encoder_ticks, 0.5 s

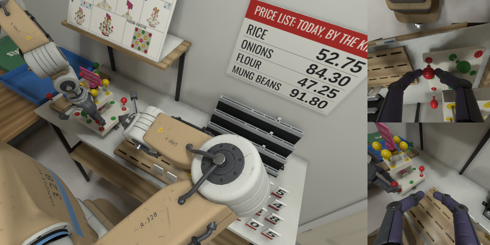R joints 124 22 -118 125 -26 -20 -135, 412 3 1071, 45 62 -64, 81 -59 0, 17, tips 0 -17 146, 0 17 146. L joints 122 17 -112 127 -66 3 110, 345 150 978, 22 -1 -98, -3 100 -2, 23, tips 0 20 146, 0 -20 147. Torso joints 507. Base. Camera 118 -365 1617, 55 32 -77, 62 -78 12
3460,2298,706,3467,1749,1822,510,17,0,-17,146,0,17,146,3432,2237,772,3496,1301,2086,3301,23,0,20,146,0,-20,147,507,0,0,2048

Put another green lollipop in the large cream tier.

3459,2297,706,3467,1749,1822,510,17,0,-17,145,0,17,146,3504,2360,776,3577,1312,2131,3247,36,0,26,146,0,-27,147,508,0,0,2048
